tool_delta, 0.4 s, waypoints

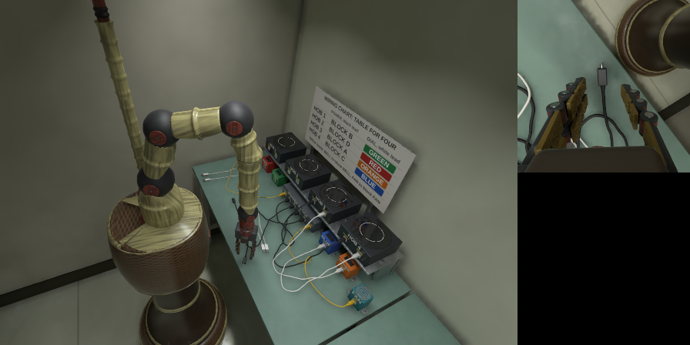R 11 1100 707, 0 100 -1, -98 0 18, 50. Base. Camera 1164, 4 65 76, 100 -7 0

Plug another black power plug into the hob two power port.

R502499543501499500480 B500500500
